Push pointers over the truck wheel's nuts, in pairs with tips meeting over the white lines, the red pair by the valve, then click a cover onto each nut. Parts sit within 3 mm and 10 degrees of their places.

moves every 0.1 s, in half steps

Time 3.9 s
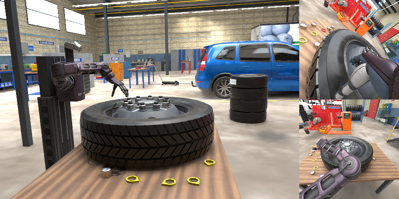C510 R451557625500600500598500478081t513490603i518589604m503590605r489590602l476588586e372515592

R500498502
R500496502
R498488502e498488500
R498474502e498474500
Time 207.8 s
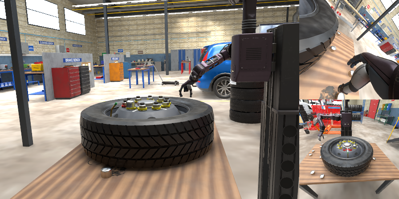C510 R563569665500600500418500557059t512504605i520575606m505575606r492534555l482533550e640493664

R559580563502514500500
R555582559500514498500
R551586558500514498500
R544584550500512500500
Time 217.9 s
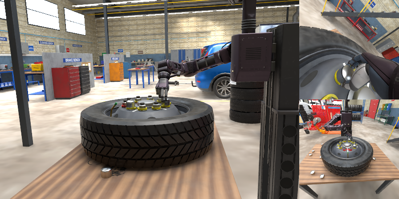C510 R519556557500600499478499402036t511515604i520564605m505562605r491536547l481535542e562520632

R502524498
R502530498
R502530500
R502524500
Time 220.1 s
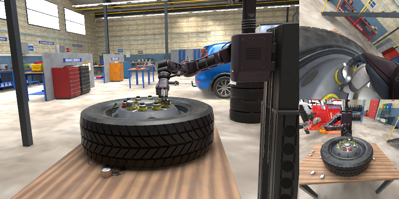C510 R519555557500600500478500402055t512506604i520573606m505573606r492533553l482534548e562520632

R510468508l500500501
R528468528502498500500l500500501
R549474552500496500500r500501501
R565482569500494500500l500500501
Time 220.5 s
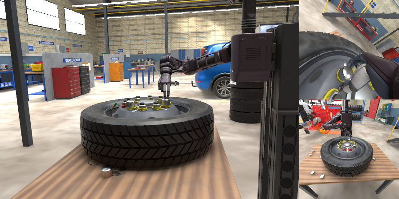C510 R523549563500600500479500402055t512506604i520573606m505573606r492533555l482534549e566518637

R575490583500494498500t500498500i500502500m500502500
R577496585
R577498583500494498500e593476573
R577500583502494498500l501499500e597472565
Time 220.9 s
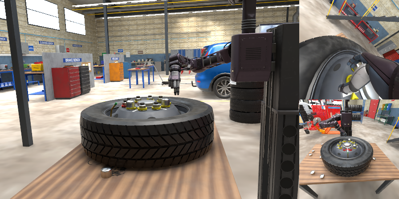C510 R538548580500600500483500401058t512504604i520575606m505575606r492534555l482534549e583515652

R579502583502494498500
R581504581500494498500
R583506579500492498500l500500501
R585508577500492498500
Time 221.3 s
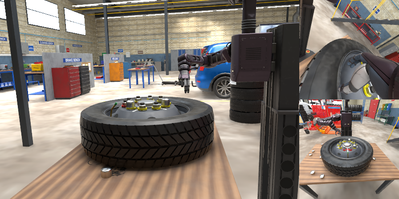C510 R554549597500600500487500401058t512504604i520575606m505575606r492534555l482533550e604509663

R585512575500492498500
R587516573502492500500
R585526571502492500500
R583538565500492500500
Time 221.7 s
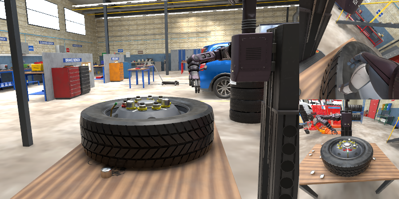C510 R572552612499600500493500400058t512504604i520575606m505575606r492534555l482533550e627496666

R571558559500492498500
R559576551502490498500
R544592542502490498500
R532602532502492500500
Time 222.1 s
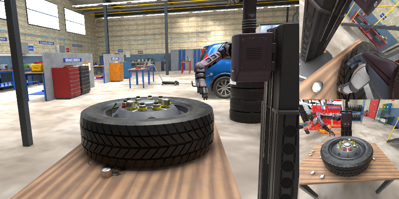C510 R584567623500600500499500400058t512504604i520575606m505575606r492534555l482533550e635491665

R524606522502492500500
R518608516500492500500
R514602512500494500500
R510586508502496500500
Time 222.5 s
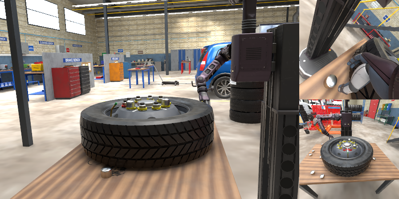C510 R588588627500600499504499400058t512504604i520575606m505575606r492534555l482533550e630499666

R506566504
R502546502
R500528500
R500516498
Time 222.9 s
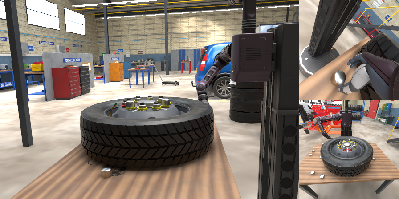C510 R589599628500600500505500400058t512504604i520575606m505575606r492534555l482533550e626506665

R500508498
hold
R498500498
R498500498
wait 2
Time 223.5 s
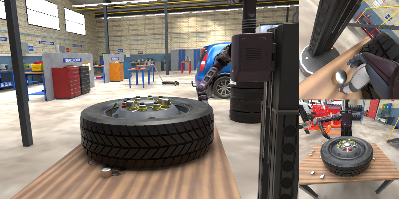C510 R589601628500600501505501400058t512504604i520575606m505575606r492534555l482533550e626507665

hold
hold
hold
R498500498
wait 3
R496508496
R496520496
R496530496498500500500
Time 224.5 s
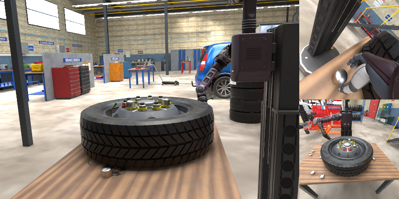C510 R588603628500600500505500400058t512504604i520575606m505575606r492534555l482533550e625509665

R498534498
R498532496
R500526498t500506500i500496500m500494500
R500516498t500512500i500490500m500488500
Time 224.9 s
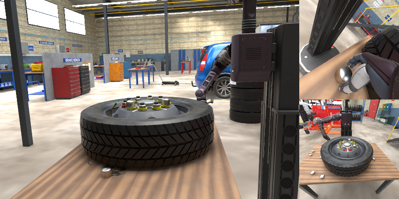C510 R588609628500600499505499400053t512507605i520572606m505572606r492534555l482533550e623513664

R500510498t500512500i500490500m500488500
Rt500511500i500490500m500487500
Rt500499500i500498500m500497500
Rt501503499i499498499m500498498l500500499
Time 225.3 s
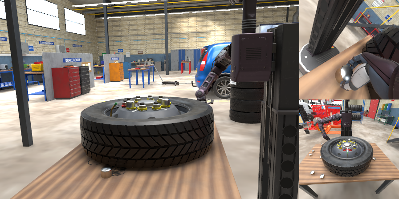C510 R588610628500600500505500400039t512512605i520565606m505563606r492534555l482533550e622514664

Rt501509499i499497499m500498498r500500498l500500498
Rt501514498i499495499m500496498l501500498
Rt501512498r500500497l501500498
Rt501513498i500493499m500494499l501500498
R500492498t501512498r500500498
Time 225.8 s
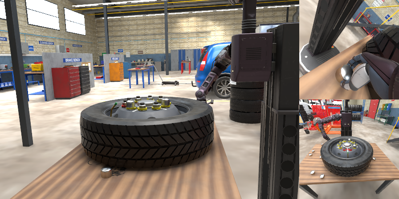C510 R588610628500600500505500400037t512514604i520565605m505563605r492534552l483533548e622514664

R500482498m500493499r500500498l500500498
R500466498i499493499r500500498
R498450498
R498430496r500500498l500501498
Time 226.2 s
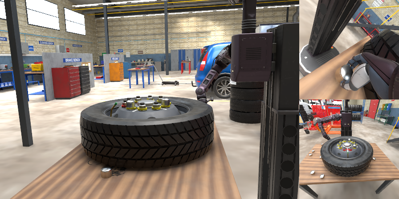C510 R588604628500600500505500400037t512514604i521565605m506562606r492533550l482533546e624510665

R494414490
R492406486500502500500
R488406482r500501499l500501499
R486404478500502500500
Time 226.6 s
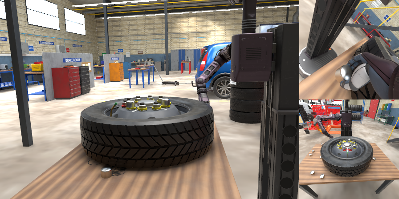C510 R587586625500600500504500400037t512514604i520565605m506562606r492534549l482534544e630499666

R484406476500502500500
R482406474
R478410472498504500500r500501499l500500499e518482498
R472414466498506500500
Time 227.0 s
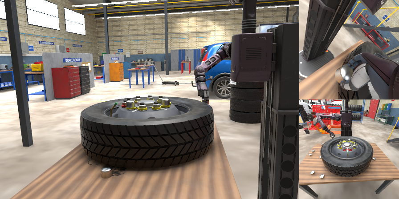C510 R583567621499600500502500400037t512514604i520565605m506562606r492535548l482535543e634492665

R464416460498506500500
R456426456500508498500
R446436453500510498500
R437446447498512500500
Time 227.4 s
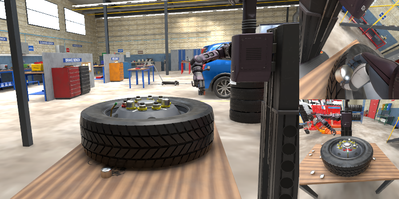C510 R575551613500600501496501400037t512514604i520565605m506562606r492535547l482535543e630495666

R431454443498512500500
R427462441500512500500
R423470441500514500500e406540491
R423478441498514500500e408532485
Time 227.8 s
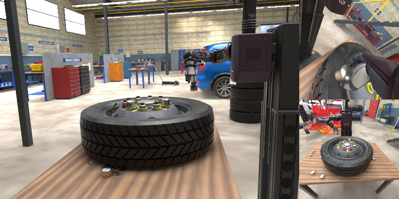C510 R561543601500600500488500401037t512514604i520565605m506562606r492535547l482535543e612504665

R423482441498514502500e404526475
R423486439500514502500e406524471
R423488437500514502500
R423492439500514500500
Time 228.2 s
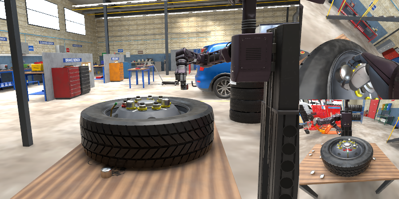C510 R547541591500600500479500402037t512514604i520565605m506562606r492535547l482535543e593509659

R423494439500514502500
R423494437500512502500
R425496437500512502500
R423498437500510502500
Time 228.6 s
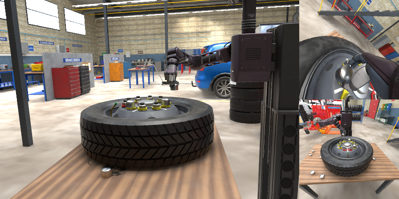C510 R529539577500600500470500405037t512514604i520565605m506562606r492535547l482535543e575511649

R425502437500510502500
R427504437500510502500
R427506437500510502500
R427506437500508502500
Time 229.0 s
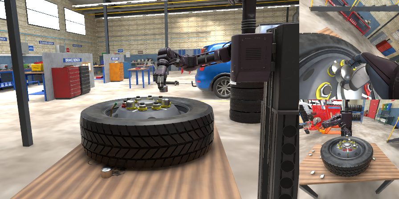C510 R514540564500600500463500407037t512514604i520565605m506562606r492535547l482535543e562512636

R425508437500508502500
R425510437500508502500e453492424
R427512437500510502500e457488422
R433512441500508502500
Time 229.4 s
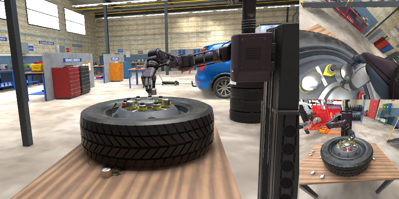C510 R499541552500600500458500409037t512514604i520565605m506562606r492535547l482535543e552510620

R442514451500508502500
R458514464
R472516476500504502500
R484516486
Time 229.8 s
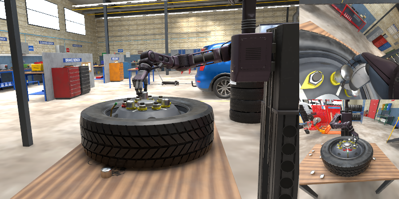C510 R490544544500600500455500411037t512514604i520565605m506562606r492535547l482535543e548510608

R494512494
R500508498
hold
hold
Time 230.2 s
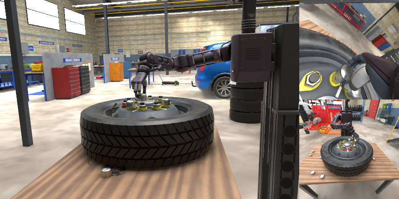C510 R489546543500600500454500411037t512514604i520565605m506562606r492535547l482535543e548511607

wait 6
R504500500
hold
hold
R502498498
hold
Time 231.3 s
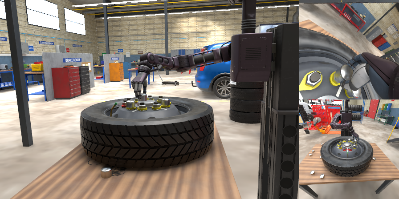C510 R489546543500600500454500411037t512514604i520565605m506562606r492535547l482535543e548511607

R500504498t501521495i498489498m500490496l500500501
R498514498t502531490i498484497m499485494
R498522498t503532489i498483496m499484494r499501500
R500524498t503533489i498482496l501500500
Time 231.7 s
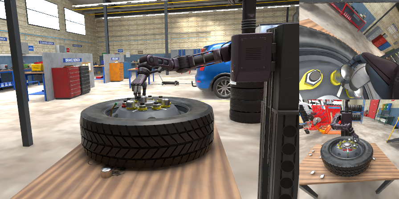C510 R488549543500600500454500411035t512516604i520565605m505562605r491536547l481535543e548512606

R502522498
R502520498
R502520498
R502522498
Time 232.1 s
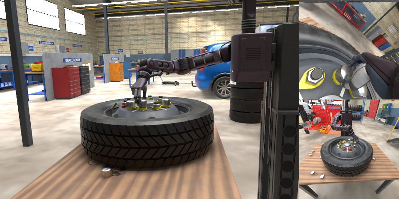C510 R488554543500600500454500411035t512516604i520565605m505562605r491536547l482535543e549515606

R502522498
R502522498
R502520498
R502528498
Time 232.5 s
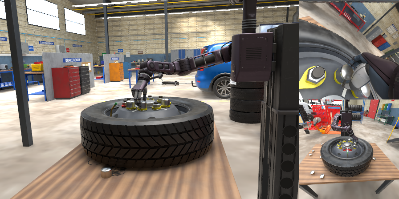C510 R488556543499600499454499411035t511516604i520564605m505561605r491536547l482535543e549516606

R500530498
hold
R502520500
R502508500
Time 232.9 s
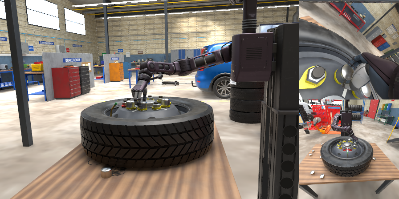C510 R488556543499600499454499411035t511515604i520564605m504561604r491536547l482535543e549517605

R502498500
R502492500
R502490500
hold
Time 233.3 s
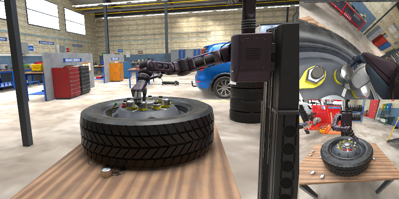C510 R488556543500600500454500411035t511515604i520565605m505561605r491536547l482535543e549516606

hold
R502492498
hold
Rt503525493i499486497m500488496
R502496498t501509499i500495500m500496499
R502498498t500499500i500501500m500501500
Rt500497500i499503500m500503500
R502500500t500496500i499505500m500505500
